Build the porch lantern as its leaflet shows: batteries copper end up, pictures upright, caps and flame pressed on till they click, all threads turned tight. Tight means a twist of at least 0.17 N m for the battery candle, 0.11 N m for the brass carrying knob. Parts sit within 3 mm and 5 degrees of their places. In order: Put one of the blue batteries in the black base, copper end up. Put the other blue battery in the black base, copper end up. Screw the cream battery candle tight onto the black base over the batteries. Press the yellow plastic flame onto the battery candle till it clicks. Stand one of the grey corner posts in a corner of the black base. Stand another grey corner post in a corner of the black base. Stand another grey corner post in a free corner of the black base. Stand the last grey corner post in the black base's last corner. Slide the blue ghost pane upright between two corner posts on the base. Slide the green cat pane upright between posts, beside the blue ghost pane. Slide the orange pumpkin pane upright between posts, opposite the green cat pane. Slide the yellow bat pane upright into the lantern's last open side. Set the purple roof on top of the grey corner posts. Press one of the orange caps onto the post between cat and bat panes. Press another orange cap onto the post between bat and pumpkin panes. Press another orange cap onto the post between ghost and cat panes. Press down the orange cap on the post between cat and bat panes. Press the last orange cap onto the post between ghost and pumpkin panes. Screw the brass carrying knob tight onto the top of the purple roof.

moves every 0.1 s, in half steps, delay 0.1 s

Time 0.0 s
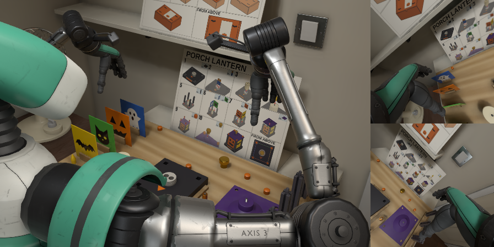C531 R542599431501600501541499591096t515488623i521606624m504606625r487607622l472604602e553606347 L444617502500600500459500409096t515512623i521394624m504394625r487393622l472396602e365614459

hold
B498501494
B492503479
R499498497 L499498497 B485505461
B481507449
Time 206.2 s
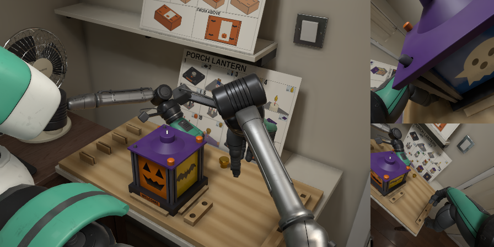C531 R527610395501600500541500591040t515519624i524574626m507574625r490540566l479539560e536595297 L501672475504600492419509558015t515475625i516431625m506456575r490460566l478461560e412612452

L501504498t500497499i500503499m500500499r500500499l500500499
Lt501493498i501506498m500500497r500500498l500500498
Lt501489496i502510496r500500497l501500497
Lm500500497r500500497
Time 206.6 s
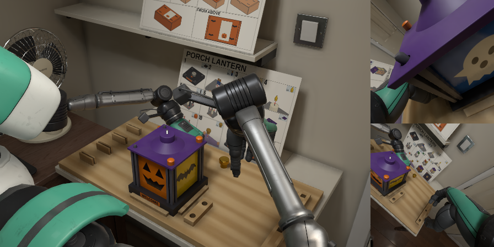C531 R527610395501600500541500591040t515519624i524574626m507574625r490540566l479539560e536595297 L501673475505600492419508558005t515468624i516438625m506456573r490460565l478461559e413613452

Lt501489496m500500497r500500497l501499497
Lt501489497m500500497r500500497
L500496500m500500497r500500497l500500498
L500476500t501490498i500508498m500500497r500500497l500500498
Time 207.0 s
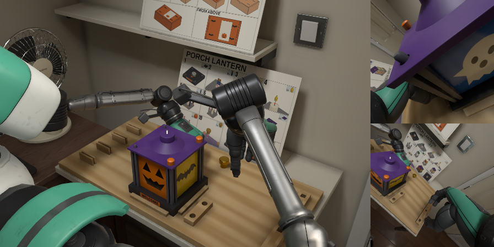C531 R527610395501600500541500591040t515519624i524574626m507574625r490540566l479539560e536595297 L501673475504600492419508558004t515467624i516439625m506456570r490460561l479460555e413613452

L500448500t501492498i500507498m500500497l500500498
L500416500501498498500t501496499i500504499m500500497r500499498l500499498e478456518
L498394499500494500500e475444519
L498386499500488500500m500499500r500498500e472442516
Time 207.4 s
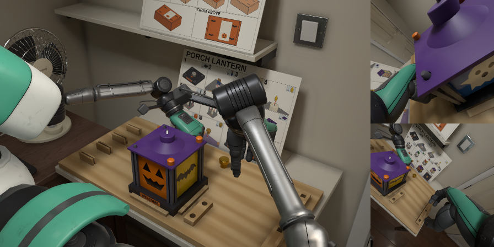C531 R527610395501600500541500591040t515519624i524574626m507574625r490540566l479539560e536595297 L501666475505600492419509558004t515466624i515438625m507456566r490460559l479460553e410608454

L500388500500480500500i501504499m500500501l500500501e468444515
L500406500500472500500e462450513
L499430497498466499500e458462514
L498456499498462499500e458468512
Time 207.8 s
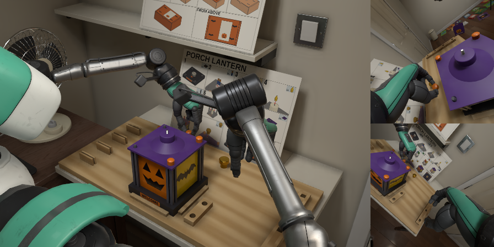C531 R527610395501600500541500591040t515519624i524574626m507574625r490540566l479539560e536596297 L501641475506600493412508546005t515467624i516438625m507456566r490458559l478459553e403596458

L498482499500462500500e460476508
L500492500500462500500t500494498i500506498e467472504
L498496499500460500500t500496499i500504499e470472503
L490490497500460500500
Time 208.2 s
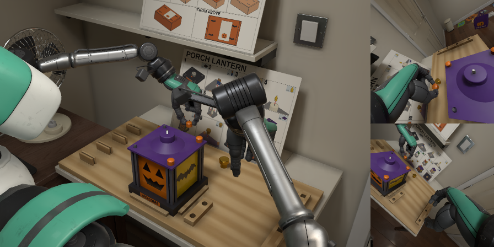C531 R527610395501600500541500591040t515519624i524574626m507574625r490540566l479539560e536595297 L501635475508600495402508520004t515467624i516438625m507456566r490458559l478459553e395590460

L478478495500462500500t501495499
L458456495500464500500t501494498i501506498
L438442491500468500500t501493498i501507498m500500499r499500499l500500499
L430458488500472500500t501492498i501508498m500499498r499499498e423458490
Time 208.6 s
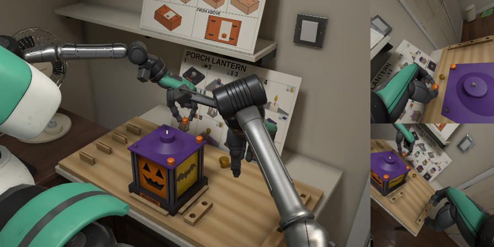C531 R527610395500600500541500591040t515519624i524574626m507574625r490540566l479539560e536595297 L497630475509600497401508492004t515467624i515438625m507456566r490458559l478459553e386582460

L434492490500478500500t501491498i501509498l500499498e433476492
L459528496t501490497i501510497m500499498r500499498e461494496
L485546500i502510497
L500536500499500502500i501509497
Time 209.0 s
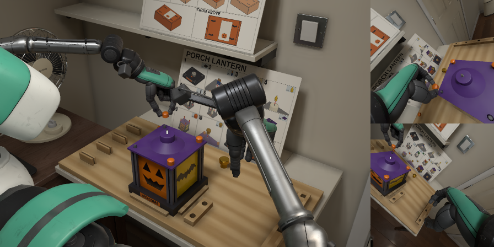C531 R527610395501600500541500591040t515519624i524574626m507574625r490540566l479539560e536595297 L484627473510600499403509476004t515466624i515438625m507455564r490457557l478458552e372576458

Lt501494499i501505499
L501500498t500496499i500504499m500501501r500500501l501501501
Lm500501502r500501502l501501502
Li501505499m500501503r500501502
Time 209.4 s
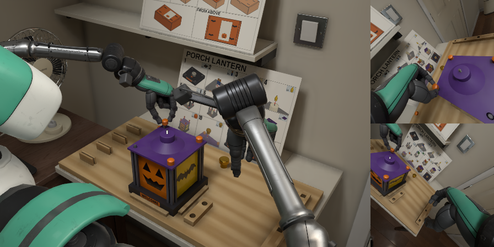C531 R527610395501600500541500591040t515519624i524574626m507574625r490540566l479539560e536595297 L484632473509600499403509476005t515467624i515438625m507455563r490457556l478458551e372577459

Lr500501502
L500500500497500501500
L497502501495500503500
L497502501495500503500
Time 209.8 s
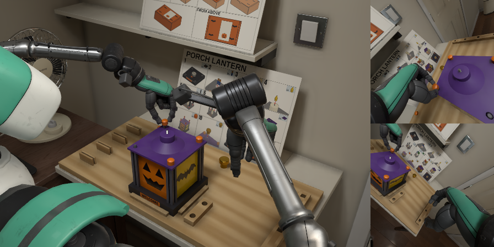C531 R527610395501600500541500591040t515519624i524574626m507574625r490540566l479539560e536595297 L484632473509600499403508476004t515467624i516438625m507456566r490458559l479459553e372578459

L499504502
L500504500499500502500
L500506500
L500508500
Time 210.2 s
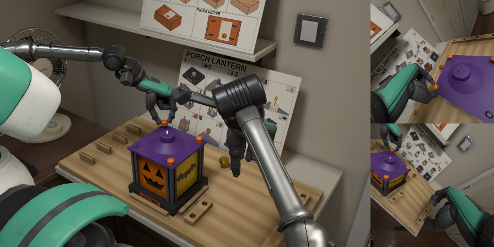C531 R527610395501600500541500591040t515519624i524574626m507574625r490540566l479539560e536595297 L484633473507600496403506476004t515467624i516438625m507456566r490459559l479459553e373578459

L498510499
L498508499
hold
hold
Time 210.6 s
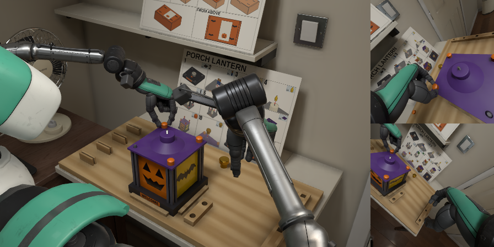C531 R527610395501600500541500591040t515519624i524574626m507574625r490540566l479539560e536595297 L483635473507600496403506476004t515467624i516438626m507456566r490459559l479459553e373579459

L500500500
hold
Lt500498499i500503499
Lt500499500i500499500
Lt500501500
Lt500502500i500498500
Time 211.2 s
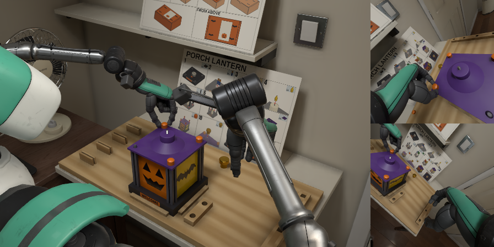C531 R527610395501600500541500591040t515519624i524574626m507574625r490540566l479539560e536595297 L484635473507600496403506476006t515467624i516437626m507456566r490459559l479459553e373579459

Lt500503500i500498500
L500498500t500503500i500497500
L500488500t500506500i499495500m500500502r500500502l500500502
L500474500m500501505l500500503
L501458498501500503500t500504500m500500505
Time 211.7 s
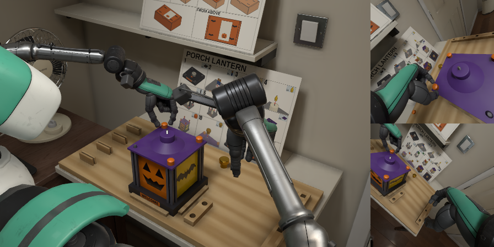C531 R527610395501600500541500591040t515519624i524574626m507574625r490540566l479539560e536595297 L484634473507600496403506476011t515471624i516433626m507456567r490459560l478459554e373579459

L501446496504500508500m499500505r500500502
L504458495505500510500m499500502l500500502
L503492497505500510500m500500502r500500502
L501512498m500500502r500500502e509490497
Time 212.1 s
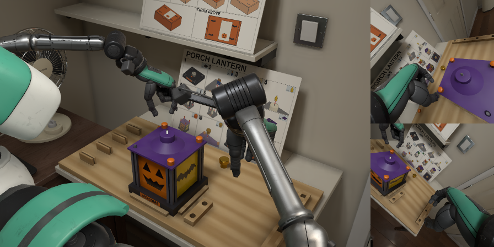C531 R527610395501600500541500591040t515519624i524574626m507574625r490540566l479539560e536595297 L484625473503600498403502476016t515475624i515430626m506457572r490459562l478459557e375575458

L500510500501500503500r500500502l500501501
hold
Lr500501501
Lr500501501l501500501
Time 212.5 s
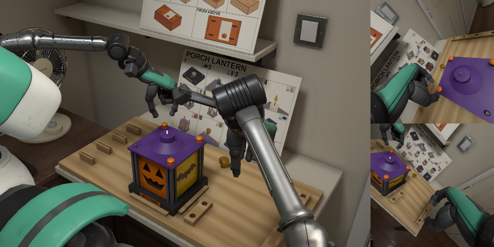C531 R527610395501600500541500591040t515519624i524574626m507574625r490540566l479539560e536595297 L484627472500600500403500476016t514475624i515430626m506457574r490459565l478460558e376574458

Lt500502500i500499500
Lt500509502i501490502m499499511
Lt500522502i503478502m498485535
Lt501530500i506471499m498463547l500501500
Lt501527497i505477497m499443537r500500501
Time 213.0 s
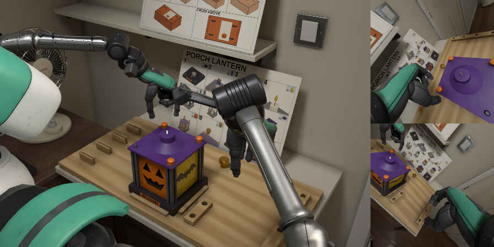C531 R527610395501600500541500591040t515519624i524574626m507574625r490540566l479539560e536595297 L484627472500600500403500476033t514485626i516418628m505456589r490460565l479460559e376574457

Li506486497m502457516
Lm502473501
Lm502488499
hold
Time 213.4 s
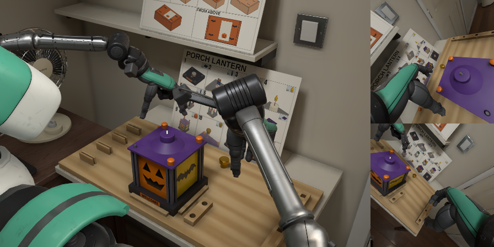C531 R527610395501600500541500591040t515519624i524574626m507574625r490540566l479539560e536595297 L484627472500600500403500476096t515512623i523395625m506398625r490460566l479461559e376574457

Lt500495501i500506501m500508500
Lt500490501i500512501m500512500
L500500500t500487501m500511500
Lt500487500i500506498m500511500
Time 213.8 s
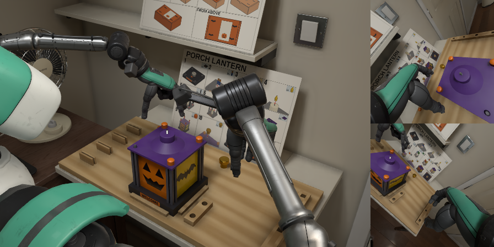C531 R527610395501600500541500591040t515519624i524574626m507574625r490540566l479539560e536595297 L484627472500600500403500476089t515507624i523403627m506402625r490460566l479461559e376574457

Lt500488500i500506499m500512500
L498500499t500488500i500510500m500512500
Lt500487500i500512500m500512500
Lt500489500i500511500m500512500
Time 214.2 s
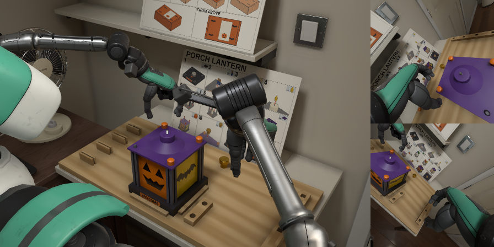C531 R527610395501600500541500591040t515519624i524574626m507574625r490540566l479539560e536595297 L484627472500600500403500476057t515489624i523415626m506418625r490460566l479461559e376574458

Lt500490500i500512500m500512500
Lt500491500i500512500m500511500
Lt500491500i500511500m500506500
Lt500497500i500506500m500504500
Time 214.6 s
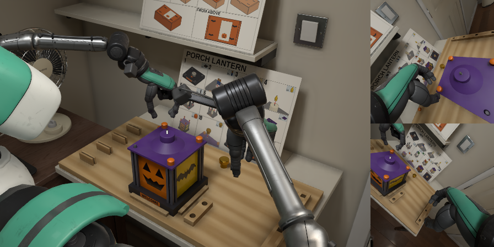C531 R527610395501600500541500591040t515519624i524574626m507574625r490540566l479539560e536595297 L484627472500600500403500476029t515476625i524431626m506433626r490460566l479461559e376574458

Lt500496500i500503500
Lt500497499i500502499m500503499r500500499
L500500500t500498500i500501500m500500499r500500499
Lr499500500
L500502500i500499500m500499500r500500501
Lm500500501
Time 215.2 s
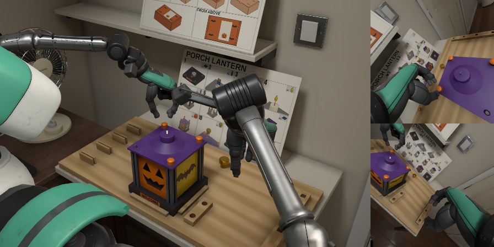C531 R527610395501600500541500591040t515519624i524574626m507574625r490540566l479539560e536595297 L484627473500600500403500476020t515471624i524436625m506435625r490460566l479461559e376574458

L500502500
L500502500
L500504500
hold
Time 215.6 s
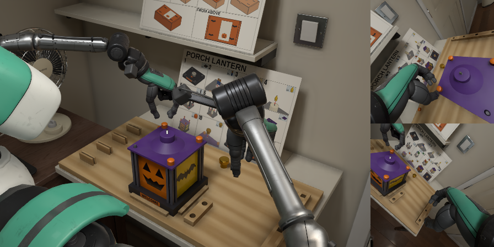C531 R527610395501600500541500591040t515519624i524574626m507574625r490540566l479539560e536595297 L484627473500600500403500476021t515471625i523435625m506435626r490460566l479461559e376574458

L500504500
hold
L498504499
L499504497
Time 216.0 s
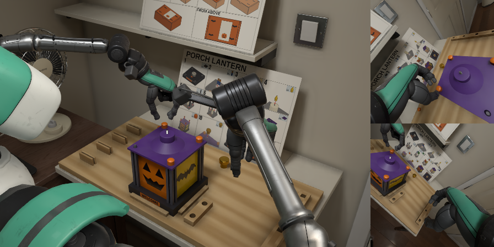C531 R527610395501600500541500591040t515519624i524574626m507574625r490540566l479539560e536595297 L484628473500600500403500476021t515471625i523435625m506435626r490460566l479461559e376574458

L500504500
L500504500
L500504500
L500504500
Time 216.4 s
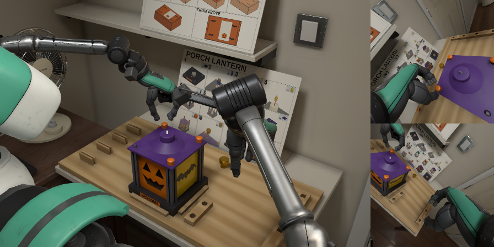C531 R527610395501600500541500591040t515519624i524574626m507574625r490540566l479539560e536595297 L484629473500600500403500476021t515471625i523435625m506435626r490460566l479461559e376575458

L500504500
L500504500
L498506499
L498506499
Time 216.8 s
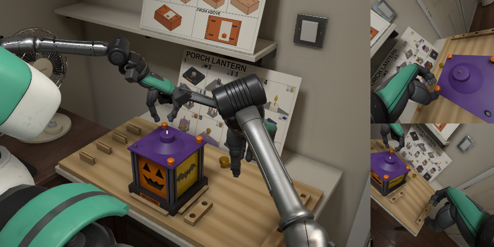C531 R527610395501600500541500591040t515519624i524574626m507574625r490540566l479539560e536595297 L484630473500600500403500476021t515471625i523435625m506435626r490460566l479461559e376575458

L500504500
L501504498
L501504498
L500506500
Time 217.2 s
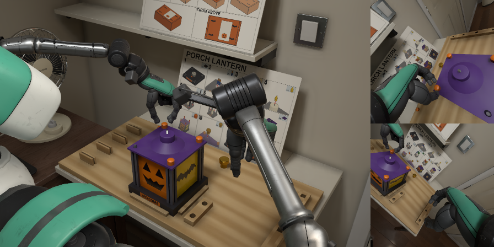C531 R527610395501600500541500591040t515519624i524574626m507574625r490540566l479539560e536595297 L484632473500600500403500476021t515471625i523435625m506435626r490460566l479461559e376575458

hold
hold
hold
Lt500494500i500504500m500506500
L500500500
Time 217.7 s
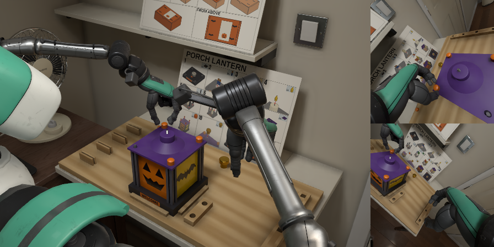C531 R527610395501600500541500591040t515519624i524574626m507574625r490540566l479539560e536595297 L484632473500600500403500476021t515471625i523435625m506435626r490460566l479461559e376576458

Lt500494500i500504501m500506500
Lt500495500i500504501m500506500
Lt500495500i500505500m500506500
L501502498t500495499i500507499m500506499
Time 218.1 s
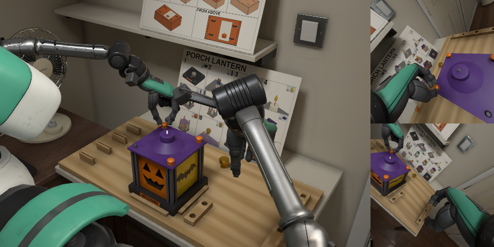C531 R527610395501600500541500591040t515519624i524574626m507574625r490540566l479539560e536595297 L484633473500600500403500476008t515465625i524440626m506443626r490460566l479461559e376576458

L499506497t499500500i500507500m500501499
L498512499i500506500
L498516499t500494498i500501499m500504498r500500499
L497520501t501489497i499501498m500506498r500500498l500500499
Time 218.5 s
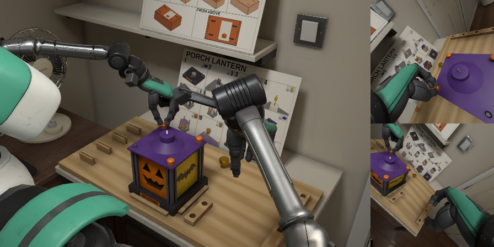C531 R527610395501600500541500591040t515519624i524574626m507574625r490540566l479539560e536595297 L484633472500600500403500476004t515464625i524447626m506444626r490460566l479461559e376576458

L497524501r500500497l501499498
L497528501r500500497
Lt501492498i499503499l500499498
L498526499r500499498l500500498
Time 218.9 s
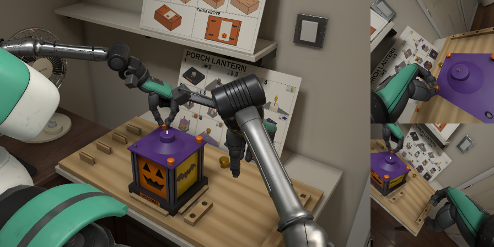C531 R527610395501600500541499591040t515519624i524574626m507574625r490540566l479539560e536595297 L484633473501600500403501476003t515463625i524445625m507444626r490460563l479460557e376577459

L498526499499500504500
hold
L497524501t501494498m499505498
L497516501t500498500i500501500m500502500
L498508499t500501500i500499500m500499500
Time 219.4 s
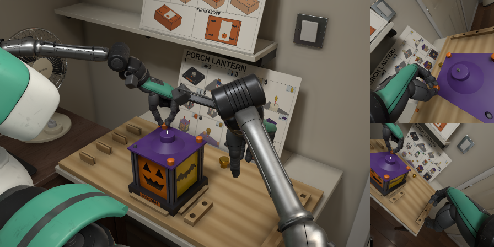C531 R527610395501600500541499591040t515519624i524574626m507574625r490540566l479539560e536595297 L484633473501600501403501476003t515463625i524445625m507444626r490459562l479460556e377577459

L498504499t500501500i500498500m500498500
L498500499t500502500i500498500m500497500
Lt500503500i500497500m500497500
L500502500t500507500i500494500m500493500r500500501l500500501
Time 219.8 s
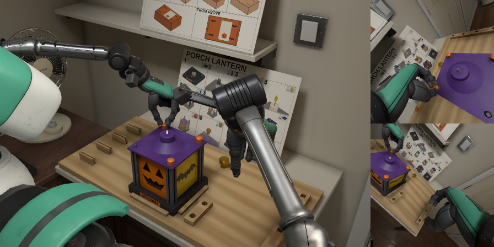C531 R527610395501600500541500591040t515519624i524574626m507574625r490540566l479539560e536596297 L484633472500600500403500476006t514464625i524443625m506443626r490459562l479460556e376576459

L500510500t501507500i500492500m500493500r500500502l500500502
L500514500t501504500i500495500m500495499
L500510500m500499499r500500502l500500502e503496499
Lr500500502
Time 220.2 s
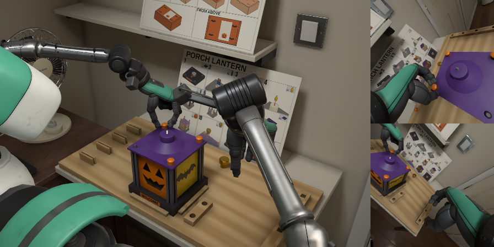C531 R527610395501600500541500591040t515519624i524574626m507574625r490540566l479539560e536595297 L484635472500600500403500476020t515471625i524436625m506435625r490459564l479460557e377577459

L498500499
Lr500501501l500500501
Lt500496500i500503500m500502500r500501501l501501501
Lt500494500i500505500m500505500
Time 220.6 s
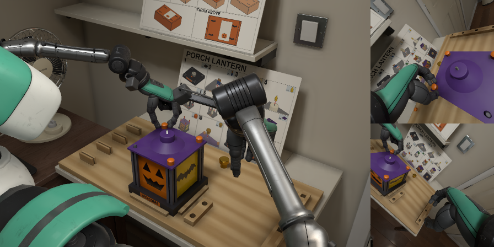C531 R527610395501600500541500591040t515519624i524574626m507574625r490540566l479539560e536596297 L484635472500600500403500476019t515471625i524436625m506436625r490460566l478460559e377576458

Li500505500
Lt500495500i500506500m500505500
Lt500497499i500502499m500501499
Lt500491497i499504498m500503498r500500498l500499499
Lt501485495i498506497m499505497r500500497l500500497
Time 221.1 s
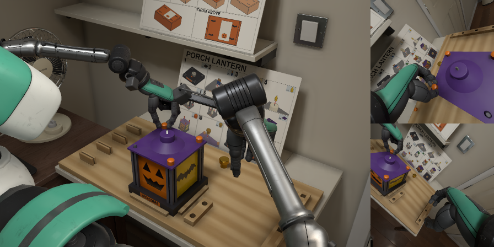C531 R527610395501600500541500591040t515519624i524574626m507574625r490540566l479539560e536596297 L484635472500600500403500476012t515467625i524440626m507440626r490460566l479461559e377576458

L500498500t501485495i498507498m499506498
L500496500r500500497l501500497
L502494501i499508498m500506498r500500497
L500492500i499508497l501499498
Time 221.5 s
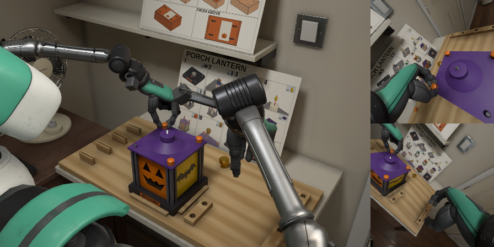C531 R527610395501600500541500591040t515519624i524574626m507574625r490540566l479539560e536596297 L484635472499600500403499476010t515465624i524440626m506440625r491460563l479461556e377576458

Lr500500497l500500498
hold
Lr499500497l500500498
hold
Lt501490497i499506498m500505498r500499499
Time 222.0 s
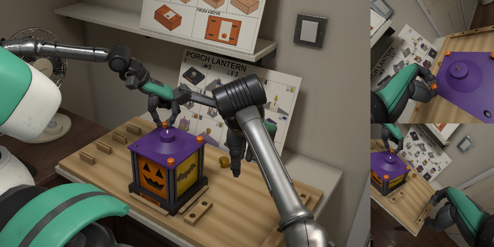C531 R527610395501600500541500591040t515519624i524574626m507574625r490540566l479539560e536596297 L484635472500600500403500476009t515465624i524440625m506440625r490460558l479460553e377576458

L500502500t500497499i500502499m500502499r500500501
L500504500t500501500i500499500m500499500l500500501
L500504500t500501500i500499500m500498500r500500501
Lt500501500i500498500m500498500
Lt500502500i500497500m500498500
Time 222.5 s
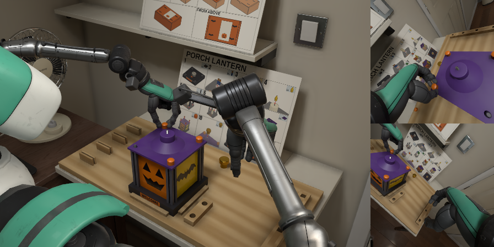C531 R527610395501600500541500591040t515519624i524574626m507574625r490540566l479539560e536596297 L484635473500600500403500476013t515467624i525439625m506438625r490460559l479460553e377576458

L500494500t500504500i500496500m500496500
L500480500m500498500
L504468495r500500502l500500502
L526470479i499500500r500500503
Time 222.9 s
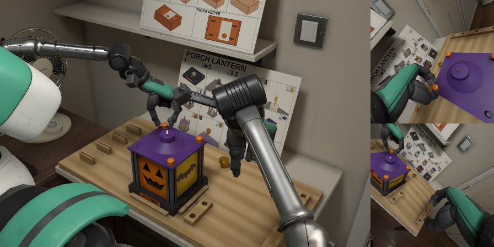C531 R527610395501600500541500591040t515519624i524574626m507574625r490540566l479539560e536596297 L484633473500600500403500476020t515471624i525435625m506435625r490460559l479460553e377576458

L552480460m500499500r500500504
L568494450r500499503l500500502e569480488
L573500448r500499503e572482485
L573500448t500501500r500500502l500500502e571488482
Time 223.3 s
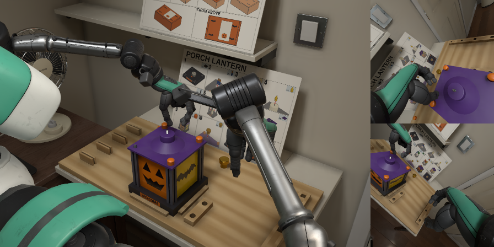C531 R527610395501600500541500591040t515519624i524574626m507574625r490540566l479539560e536595297 L495629464499600500403499476021t515471624i524435625m506435625r490460563l478460556e385573457

L568502450r500500502l500500502e567494481
L547512463
L526518479l501501502
L509516492
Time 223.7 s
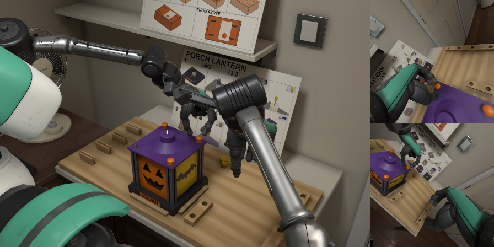C531 R527610395501600500541500591040t515519624i524574626m507574625r490540566l479539560e536595297 L507630456499600500403499476022t515472624i524435625m506434625r491460566l478460558e399571453

hold
hold
hold
Lt500497500i500502500m500503500
Lt500495500i500505500m500505500
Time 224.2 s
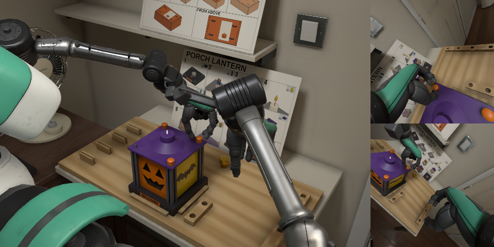C531 R527610395501600500541500591040t515519624i524574626m507574625r490540566l479539560e536595297 L508633455500600500403500476022t515472624i524435625m506434625r491460566l479461560e400572453

Lt500495500
Lt500495500i500505500m500505500
Lt500495500i500505500m500505500
L500500500t500495500i500505500m500505500
